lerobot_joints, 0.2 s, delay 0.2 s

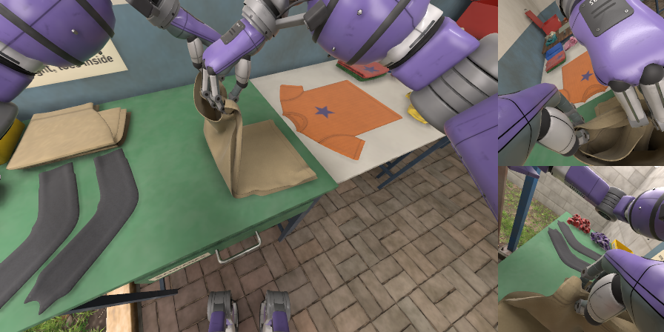R joints 117 23 -69 84 116 -80 -48, 482 44 1022, -3 9 -100, -35 93 9, 0, tips 14 45 121, 27 56 124, 4 60 126, -12 55 123. L joints 115 38 -65 88 91 -76 -11, 582 89 1021, -1 0 -100, -52 86 1, 0, tips 19 -49 121, 20 -61 126, 4 -54 124, -13 -50 122. Torso joints 367. Base. Head 0 55. Camera 177 0 1235, 57 0 -82, 0 -100 0
{"right_j1.pos": 116.5, "right_j2.pos": 22.7, "right_j3.pos": -69.1, "right_j4.pos": 84.4, "right_j5.pos": 115.6, "right_j6.pos": -80.2, "right_j7.pos": -48.1, "right_grip.pos": 0, "right_thumb_x.pos": 13.8, "right_thumb_y.pos": 45.5, "right_thumb_z.pos": 121.3, "right_index_x.pos": 27.4, "right_index_y.pos": 55.7, "right_index_z.pos": 124.4, "right_middle_x.pos": 4.4, "right_middle_y.pos": 60.2, "right_middle_z.pos": 125.8, "right_ring_x.pos": -12.5, "right_ring_y.pos": 55.3, "right_ring_z.pos": 122.8, "left_j1.pos": 114.8, "left_j2.pos": 38.1, "left_j3.pos": -64.5, "left_j4.pos": 87.7, "left_j5.pos": 91.3, "left_j6.pos": -75.5, "left_j7.pos": -11.1, "left_grip.pos": 0, "left_thumb_x.pos": 18.7, "left_thumb_y.pos": -48.8, "left_thumb_z.pos": 120.8, "left_index_x.pos": 20.2, "left_index_y.pos": -61.1, "left_index_z.pos": 126.4, "left_middle_x.pos": 4.0, "left_middle_y.pos": -53.5, "left_middle_z.pos": 123.8, "left_ring_x.pos": -12.7, "left_ring_y.pos": -50.4, "left_ring_z.pos": 121.7, "t1.pos": 367.4, "forward.pos": 0.0, "left.pos": 0.0, "turn_left.pos": 0.0, "pan.pos": -0.1, "tilt.pos": 55.0}

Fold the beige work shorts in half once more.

{"right_j1.pos": 113.2, "right_j2.pos": 30.0, "right_j3.pos": -67.4, "right_j4.pos": 81.7, "right_j5.pos": 118.3, "right_j6.pos": -83.3, "right_j7.pos": -56.9, "right_grip.pos": 0, "right_thumb_x.pos": 20.1, "right_thumb_y.pos": 73.9, "right_thumb_z.pos": 104.5, "right_index_x.pos": 19.4, "right_index_y.pos": 38.8, "right_index_z.pos": 115.9, "right_middle_x.pos": 4.9, "right_middle_y.pos": 47.1, "right_middle_z.pos": 119.8, "right_ring_x.pos": -12.9, "right_ring_y.pos": 53.4, "right_ring_z.pos": 121.3, "left_j1.pos": 115.5, "left_j2.pos": 28.1, "left_j3.pos": -67.9, "left_j4.pos": 80.5, "left_j5.pos": 86.0, "left_j6.pos": -71.5, "left_j7.pos": -6.2, "left_grip.pos": 0, "left_thumb_x.pos": 20.2, "left_thumb_y.pos": -74.1, "left_thumb_z.pos": 105.4, "left_index_x.pos": 19.9, "left_index_y.pos": -34.2, "left_index_z.pos": 114.2, "left_middle_x.pos": 4.8, "left_middle_y.pos": -45.5, "left_middle_z.pos": 119.5, "left_ring_x.pos": -12.7, "left_ring_y.pos": -51.2, "left_ring_z.pos": 121.7, "t1.pos": 367.6, "forward.pos": 0.0, "left.pos": 0.0, "turn_left.pos": 0.0, "pan.pos": -0.1, "tilt.pos": 55.1}
